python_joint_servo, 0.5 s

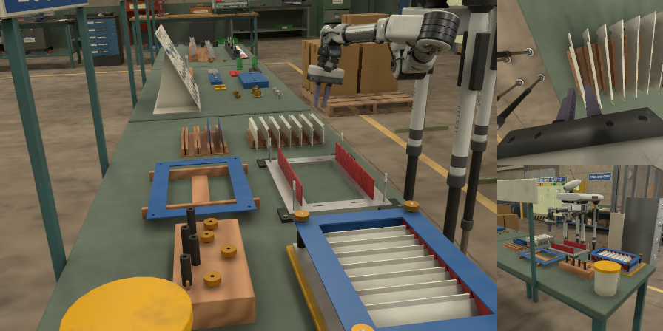R joints -81 110 74 143 74 79 -155, 551 15 118, 17 0 -99, 99 0 17, 18. Torso joints 688. Base. Camera 959 1506 488, -10 -93 -36, -99 12 -3
arm.servo_j([-1.406, 1.925, 1.285, 2.500, 1.288, 1.378, -2.711])
arm.gripper.move(0.018)
torso.move(0.688)
base.move(0.000, 0.000, 0.000)

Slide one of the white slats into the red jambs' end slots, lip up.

arm.servo_j([-1.367, 1.904, 1.427, 2.513, 1.416, 1.318, -2.753])
